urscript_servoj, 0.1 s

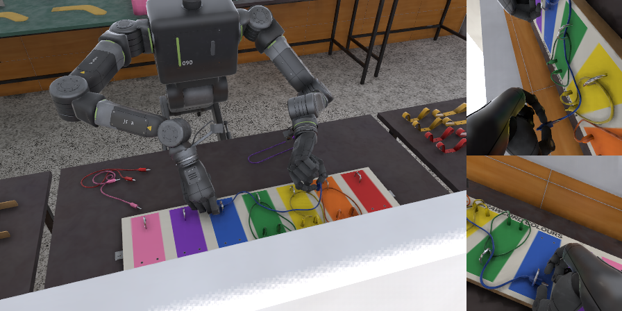R joints 93 33 -93 91 55 -53 78, 624 -70 33, 1 32 -95, 100 -4 0, 10, tips 18 29 106, 18 65 107, 6 44 74, -10 40 65, -21 39 59. L joints 57 27 -37 93 25 -54 -47, 705 177 109, 79 37 -50, -42 91 0, 1, tips 19 -34 107, 20 -55 109, 6 -45 63, -10 -43 56, -22 -42 51. Torso joints 190. Base. Camera 1253 -184 748, -74 19 -65, 26 96 -1
servoj([1.6163, 0.5788, -1.6272, 1.5813, 0.9566, -0.9223, 1.3680]) # right
rq_move(229) # right
set_thumb([0.018, 0.029, 0.106]) # right
set_index([0.018, 0.065, 0.107]) # right
set_middle([0.006, 0.044, 0.074]) # right
set_ring([-0.010, 0.040, 0.065]) # right
set_little([-0.021, 0.039, 0.059]) # right
servoj([0.9968, 0.4771, -0.6398, 1.6231, 0.4426, -0.9498, -0.8149]) # left
rq_move(253) # left
set_thumb([0.019, -0.034, 0.107]) # left
set_index([0.020, -0.055, 0.109]) # left
set_middle([0.006, -0.045, 0.063]) # left
set_ring([-0.010, -0.043, 0.056]) # left
set_little([-0.022, -0.042, 0.051]) # left
set_torso([0.190])
set_base([0.000, 0.000, 0.0000])

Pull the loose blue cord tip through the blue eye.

servoj([1.5958, 0.5709, -1.6470, 1.5687, 0.9282, -0.8770, 1.4063]) # right
rq_move(233) # right
set_thumb([0.018, 0.031, 0.106]) # right
set_index([0.018, 0.062, 0.106]) # right
servoj([0.9896, 0.4775, -0.6355, 1.6227, 0.4426, -0.9378, -0.8113]) # left
set_thumb([0.020, -0.040, 0.104]) # left
set_index([0.021, -0.048, 0.105]) # left
set_little([-0.021, -0.042, 0.051]) # left
set_torso([0.191])
set_base([0.000, 0.000, -0.0001])
